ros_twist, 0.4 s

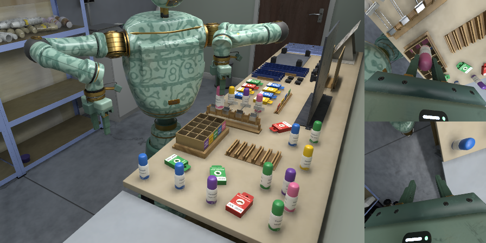R 410 -369 187, 0 1 -100, 86 52 0, 51. L 335 148 219, 0 1 -100, 99 -15 0, 31. Base. Camera 1355 -420 697, -82 31 -48, 36 93 -2

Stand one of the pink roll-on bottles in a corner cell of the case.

right_twist: {linear: {x: 0.000, y: 0.000, z: 0.000}, angular: {x: 0.00, y: 0.00, z: 0.00}}
right_gripper: {position: 0.051}
left_twist: {linear: {x: 0.001, y: 0.005, z: -0.101}, angular: {x: -0.04, y: 0.01, z: 0.02}}
left_gripper: {position: 0.026}
cmd_vel: {linear: {x: 0.000, y: 0.000}, angular: {z: 0.000}}
